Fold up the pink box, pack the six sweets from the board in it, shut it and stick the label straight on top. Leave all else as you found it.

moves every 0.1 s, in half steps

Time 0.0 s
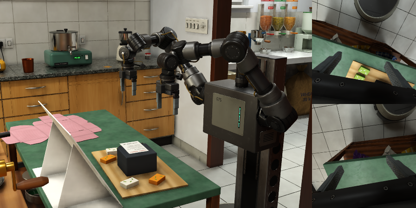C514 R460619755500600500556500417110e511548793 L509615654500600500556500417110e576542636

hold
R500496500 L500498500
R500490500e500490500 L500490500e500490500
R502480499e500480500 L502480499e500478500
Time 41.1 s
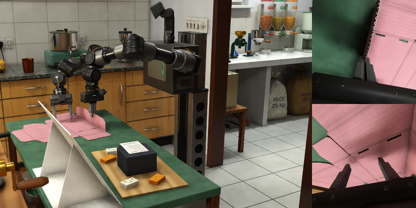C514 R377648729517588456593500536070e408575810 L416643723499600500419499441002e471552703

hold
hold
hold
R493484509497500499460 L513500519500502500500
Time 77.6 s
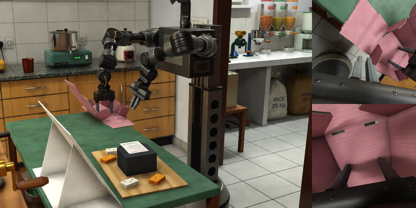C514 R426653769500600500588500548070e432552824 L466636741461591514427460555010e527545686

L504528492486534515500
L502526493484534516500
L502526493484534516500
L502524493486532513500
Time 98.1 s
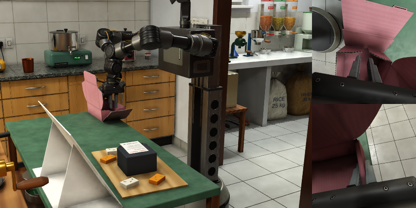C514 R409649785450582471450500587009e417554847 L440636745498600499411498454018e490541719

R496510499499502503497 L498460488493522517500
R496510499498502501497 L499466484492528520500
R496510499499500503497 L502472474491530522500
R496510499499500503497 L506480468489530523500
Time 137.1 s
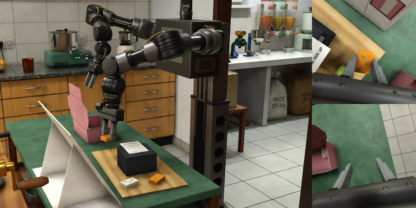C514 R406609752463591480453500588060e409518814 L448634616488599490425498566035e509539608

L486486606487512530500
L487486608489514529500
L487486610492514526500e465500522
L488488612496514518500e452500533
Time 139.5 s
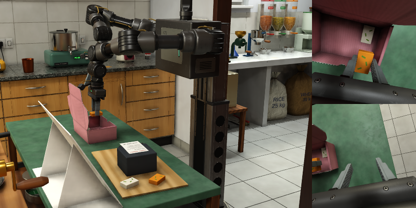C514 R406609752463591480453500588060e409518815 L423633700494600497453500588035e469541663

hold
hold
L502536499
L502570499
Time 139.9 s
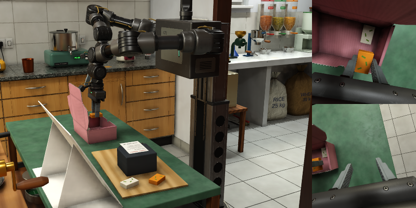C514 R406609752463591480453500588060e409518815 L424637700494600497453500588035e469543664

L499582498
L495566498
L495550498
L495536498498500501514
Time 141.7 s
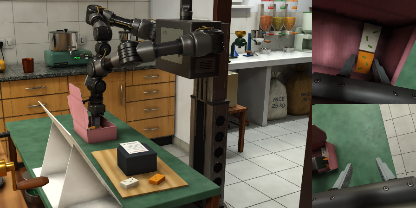C514 R406609752463591480453500588060e409518815 L422652699494600496453500588044e469555667

L510414503498494501500e500436481
L514402493496482501500e499430477
Re499500498 L523426480494470502500e503438478
L533456461492462503500e509446470
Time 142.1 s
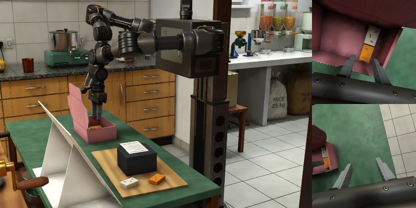C514 R406609752463591480453500588060e409518814 L425635697493600493443502582044e469542663

L545478446491460503500e512452466
L553492439491460503500e516474454
L555496439492460503500e518484449
L556498441492460503500e517478458
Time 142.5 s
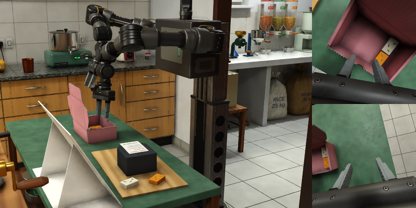C514 R406609752463591480453500588060e409518815 L435632686493599485422504562044e472536654

L555500439492460501506e516474467
L555498439490460501500e517486464
L556498441491462503500e519482464
L556498441491462503500e517478471
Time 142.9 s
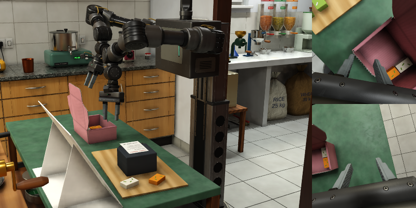C514 R406609752463591480453500588060e409518815 L446632674496597478408505538050e476532646

L555498439492460503500e520482466
L556498441492460503500e521494463
L556498441492462503500e523496462
L556498441490462501500e520480472
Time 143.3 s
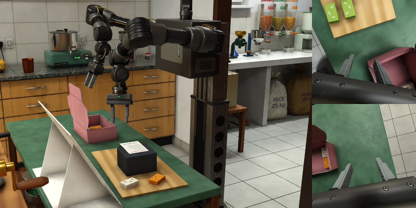C514 R406609752463591480453500588060e409518815 L457632661501596472401504510050e480529638

L557498438490460501500e521476474
L558498442491460503500
L556498443492462503500
L559498437494466502500
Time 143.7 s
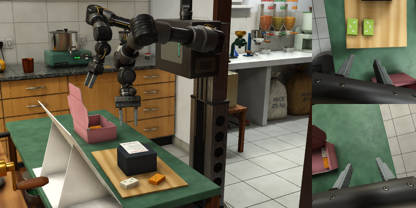C514 R406609752463591480453500588060e409518815 L469631649507594467402501482050e485526632

L563498432494472502500
L571498425496484501500e557494438
L572500427e563492438
L546500450
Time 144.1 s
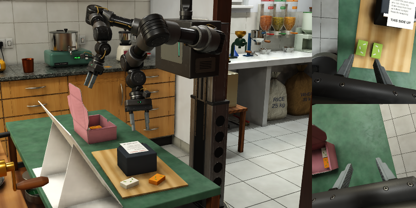C514 R406609752463591480453500588060e409518815 L483631634510593466405500470050e497525619

L519498481
hold
hold
hold
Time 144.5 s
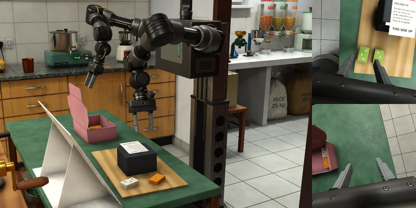C514 R406609752463591480453500588060e409518815 L485631631510593466405500470050e499525617

hold
L501536497
L499568496
L499576496
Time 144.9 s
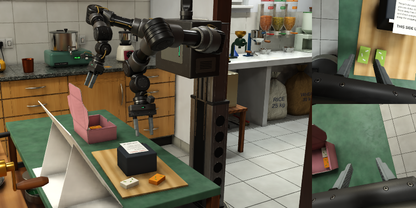C514 R406609752462591480453500588060e409518815 L485638631511593466405500470050e498531617

L499564498
L502552499
L503538501
L501520502
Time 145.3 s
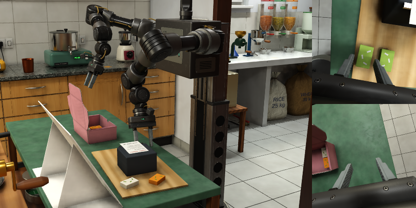C514 R406609752463591480453500588060e409518815 L485649631511593466405500470050e496540617

hold
hold
L500500500500500500481
hold
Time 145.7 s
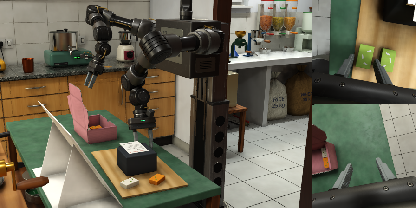C514 R406609752463591480453500588060e409518815 L485650631511593466405500470048e496541617

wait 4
L500500500500500500495
hold
hold
L500486500
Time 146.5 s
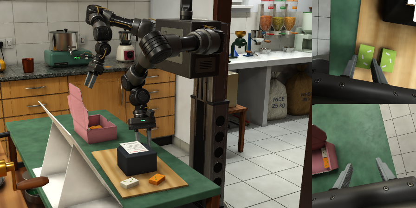C514 R406609752463591480453500588060e409518815 L485650631511593466405500470035e496541617

L500466500e499466503
L496434499
L485410501
L457414498500504500500
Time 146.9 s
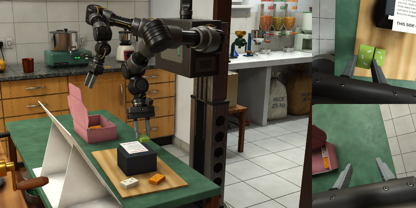C514 R406609752463591480453500588060e409518814 L483635631510593466405499470035e497531617

L431434496499508498500
L422454500499520498500
L426468506500530500500
L436482522498538501500
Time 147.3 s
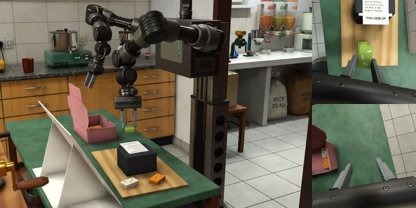C514 R406609752463591480453500588060e409518814 L468627631505593465401500486035e495523621

L445492538498538501500
L452500550500540500500e468492541
L455504554501538502500
L456506555501538502500
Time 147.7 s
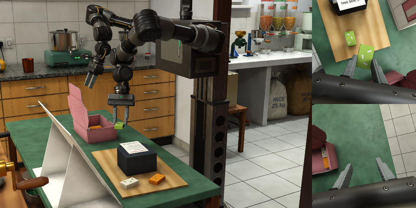C514 R406609752463591480453500588060e409518814 L458627642495593464401500513035e488522630

L456506557500538500500
L458506557500540500500
L458506557500538500500
L456508557501538502500
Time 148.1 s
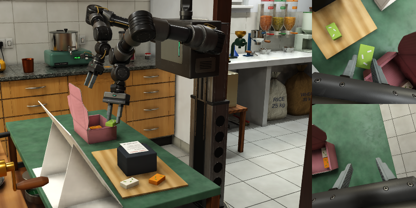C514 R406609752463591480453500588060e409518814 L449628653486593467408500540035e483523637

L456508557500538500500
L458506557500538500500e479500537
L457506559500540500500
L457506559501540502500
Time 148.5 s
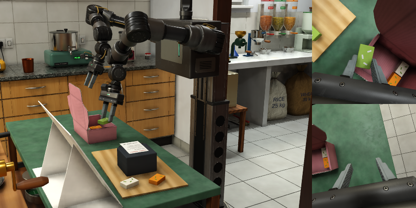C514 R406609752463591480453500588060e409518814 L440630665477593472423501564035e478524645

L459506559501538502500
L459506559501538502500
L459506559500538500500
L456508562500536500500
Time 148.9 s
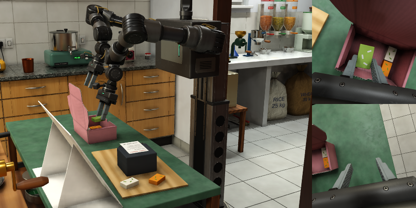C514 R406609752463591480453500588060e409518814 L431631678471593479443501582035e475526651

L456508562500530500500e483506542
L472504541500518500500
L489500517
hold
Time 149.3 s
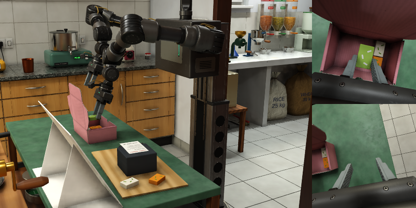C514 R406609752463591480453500588060e409518814 L426632685469593482453501588035e472527657

hold
hold
hold
L482532491e499538490
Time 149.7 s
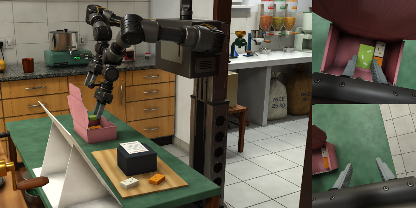C514 R406609752463591480453500588060e409518814 L426632685468593482453501588035e472527657

L468564481e496572489
L467578478e498588488
L471568483e501580489
L482554489501500502500
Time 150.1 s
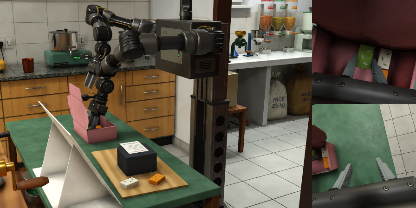C514 R406609752463591480453500588060e409518815 L419647681469593483452501588035e471543655

L490540495501500502514
L497522497501500502509
hold
hold
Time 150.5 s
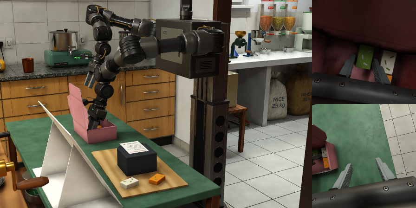C514 R406609752463591480453500588060e409518815 L419651680468593483452500588044e472548655

hold
hold
L514456510
L531416515
L547402503499496498500
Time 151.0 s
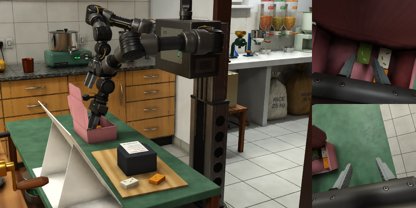C514 R406609752463591480453500588060e409518815 L421643682468593483452500588044e472542653

L559418482502494495500
L562448447504490494500
L561474418504488494500e546464419
L560490399506486494500
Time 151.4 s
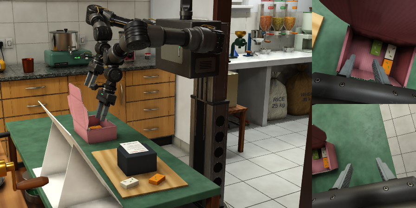C514 R406609752463591480453500588060e409518815 L433631673472594483447499585044e479531641

L558492399506486494500
L561494401506486492500
L559492401504486492500
L557490402504486494500e574486426
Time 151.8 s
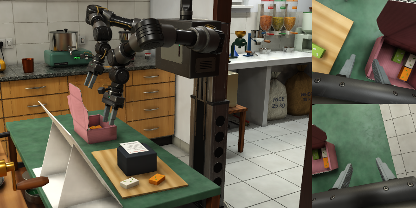C514 R406609752463591480453500588060e409518815 L445630652478596485439498579044e492529623

L557492402506488494510e578486431
L559492401506488494500e580490437
L559492401504486494500e580494443
L558490404504486494500e585498445
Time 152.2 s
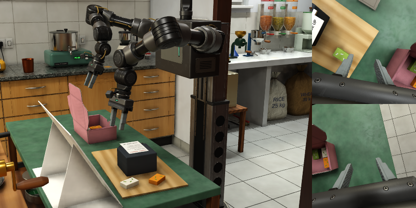C514 R406609752463591480453500588060e409518815 L457628632483598487432498573054e509527609

L557492402506486494500e591514445
L557492402506486494500
L560492399504486494500
L559492401504488494500
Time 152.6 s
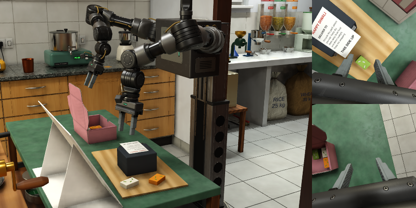C514 R406609752463591480453500588060e409518815 L469626611488599489425498566054e527529599

L558490404504488494500
L557490402504486494500e567516479
L557492402504486494500
L557494402506486494500
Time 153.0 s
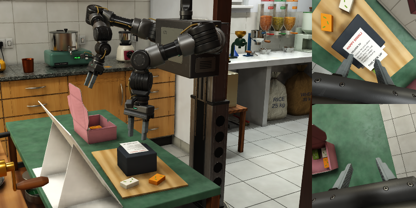C514 R406609752463591480453500588060e409518815 L481625591493599492419499559054e541531595

L557490400504488494500
L557490400
L555490403499498498500
L555492403
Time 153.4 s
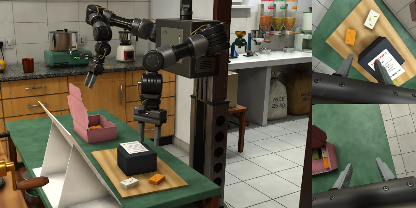C514 R406609752463591480453500588060e409518815 L492623571496600494416500554054e549532593

L553492408e515494499
L534494440e506494500
L513496476
hold
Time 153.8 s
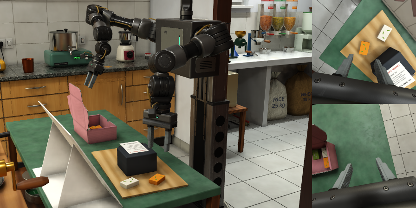C514 R406609752463591480453500588060e409518814 L499622558496600494416500554054e550531593

hold
hold
hold
L497534497500498500500e493526498
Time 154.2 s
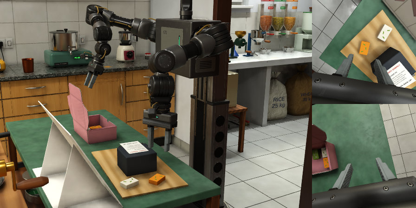C514 R406609752463591480453500588060e409518814 L499622558496600494416500554054e551531593

L496570495e486548496
L498590494500498500500
L496588495500498500500
L497580497
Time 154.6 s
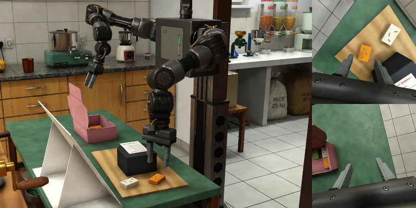C514 R406609752463591480453500588060e409518814 L499638557497600494415500553054e546541593

L497566499
L500552500
L501540502
L500522500
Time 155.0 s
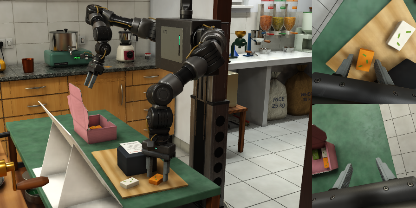C514 R406609752463591480453500588060e409518814 L498649557497600494415500553054e543548594

hold
hold
L501498502500500500477
hold
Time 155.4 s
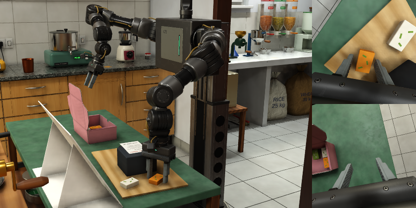C514 R406609752463591480453500588060e409518814 L498650557497600494415500553054e542549594

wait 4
L500500500500500500495
hold
hold
L500486500
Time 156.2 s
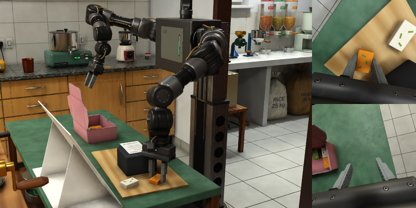C514 R406609752463591480453500588060e409518814 L498650557497600494415500553035e543549594

L500466500
L500428500500502500500
L499400504498506501500
L489392517493512504500
